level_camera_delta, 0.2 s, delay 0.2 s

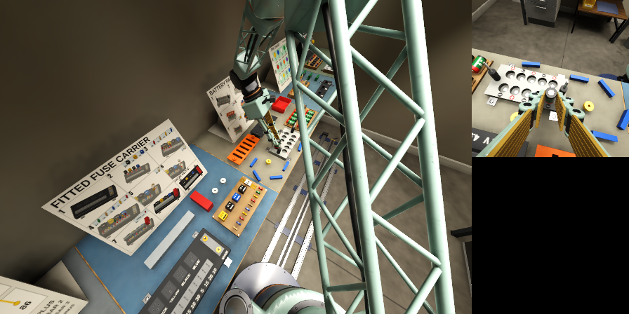R 200 588 558, 51 82 -27, -48 0 -88, 24. Base. Camera 1513, 0 80 60, 100 0 0

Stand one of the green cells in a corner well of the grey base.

R500510500501500500490 B500500500
